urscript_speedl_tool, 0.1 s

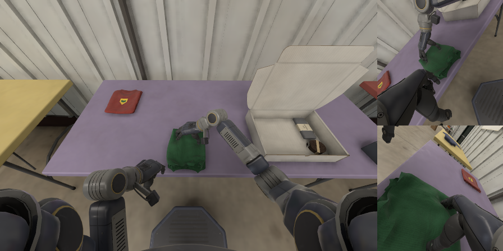R -1 620 380, -1 100 1, -97 -1 25, 96, tips 15 -9 123, 21 108 123, 4 106 125, -12 107 122, -28 104 102. L -125 546 150, 1 99 -14, -43 -12 -90, 48, tips 15 -4 124, 15 -89 125, 6 -44 74, -10 -40 66, -22 -39 60. Base. Camera 641, 0 79 61, 100 0 0

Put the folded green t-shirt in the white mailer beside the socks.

speedl(in_tool([0.000, 0.000, 0.000, 0.00, 0.00, 0.00]), a=5) # right
rq_move(0) # right
set_thumb([0.000, 0.000, 0.000]) # right
set_index([0.000, 0.000, 0.000]) # right
set_middle([0.000, 0.000, 0.000]) # right
set_ring([0.000, 0.000, 0.000]) # right
set_little([0.000, 0.000, 0.000]) # right
speedl(in_tool([0.000, 0.000, 0.000, 0.00, 0.00, 0.00]), a=5) # left
rq_move(129) # left
set_thumb([0.000, 0.000, 0.000]) # left
set_index([0.000, 0.000, 0.000]) # left
set_middle([0.000, 0.000, 0.000]) # left
set_ring([0.000, 0.000, 0.000]) # left
set_little([0.000, 0.000, 0.000]) # left
set_base([-0.011, 0.000, 0.00])
